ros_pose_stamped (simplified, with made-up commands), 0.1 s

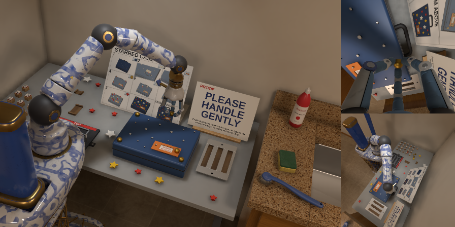R 447 -382 149, -1 2 -100, 59 -81 -2, 18, tips 0 -16 147, 14 8 147, -17 9 147. Base. Camera -855 -627 1215, 76 15 -63, 26 -96 9
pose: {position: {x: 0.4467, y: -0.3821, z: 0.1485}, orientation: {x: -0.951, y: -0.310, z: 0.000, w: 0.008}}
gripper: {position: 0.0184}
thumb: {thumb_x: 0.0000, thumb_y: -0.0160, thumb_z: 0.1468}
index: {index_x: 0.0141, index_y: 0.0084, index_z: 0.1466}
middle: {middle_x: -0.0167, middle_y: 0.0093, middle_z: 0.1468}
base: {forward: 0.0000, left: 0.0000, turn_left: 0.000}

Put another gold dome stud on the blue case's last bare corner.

pose: {position: {x: 0.4354, y: -0.4445, z: 0.1503}, orientation: {x: -0.945, y: -0.326, z: -0.003, w: 0.005}}
gripper: {position: 0.0038}
thumb: {thumb_x: 0.0000, thumb_y: -0.0124, thumb_z: 0.1453}
index: {index_x: 0.0098, index_y: 0.0056, index_z: 0.1444}
middle: {middle_x: -0.0127, middle_y: 0.0074, middle_z: 0.1452}
